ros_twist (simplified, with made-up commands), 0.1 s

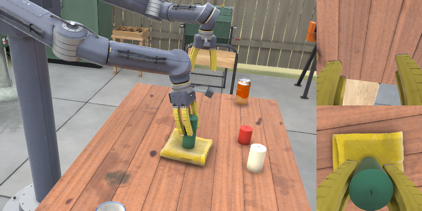R 805 -39 828, 27 -1 -96, -1 -100 1, 38. L 699 350 923, 0 0 -100, -87 -50 0, 81. Camera 1113 -926 1370, -40 81 -44, 89 46 4

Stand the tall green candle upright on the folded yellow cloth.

right_twist: {linear: {x: 0.000, y: 0.001, z: -0.027}, angular: {x: 0.00, y: 0.00, z: 0.00}}
right_gripper: {position: 0.000}
left_twist: {linear: {x: 0.000, y: -0.001, z: 0.000}, angular: {x: 0.00, y: 0.00, z: 0.00}}
left_gripper: {position: 0.080}
